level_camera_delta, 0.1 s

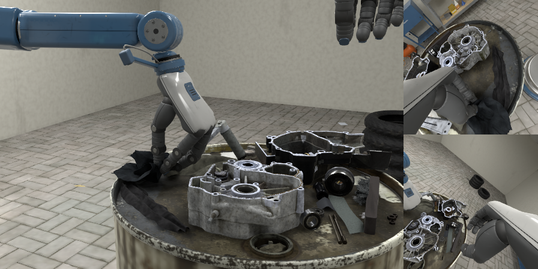R 218 33 696, 0 100 0, 46 0 89, 42, tips 21 35 177, 30 99 178, 6 98 178, -18 99 173, -39 103 155. L -73 324 921, -36 92 15, -84 -39 38, 0, tips 19 -49 176, 29 -69 177, 6 -68 177, -18 -70 173, -39 -73 155. Camera 366, 0 27 96, 100 0 0

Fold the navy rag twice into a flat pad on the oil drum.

R500500500500500500499t500500500i500500499r500500500l500500500 L513503494495499490500t504487497i499508498m500502499r500499500
